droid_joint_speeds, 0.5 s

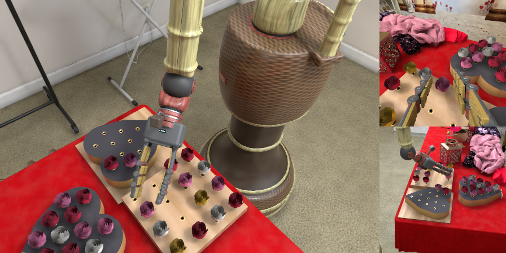R joints -28 29 43 99 150 48 5, 553 401 110, 48 68 -55, 82 -57 0, 46. Torso joints 248. Camera 561 750 747, -19 -62 -76, -96 29 0

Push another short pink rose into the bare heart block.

[-0.02, 0.15, 0.04, -0.13, 0.05, 0.10, -0.04, 0.79, 0.000]
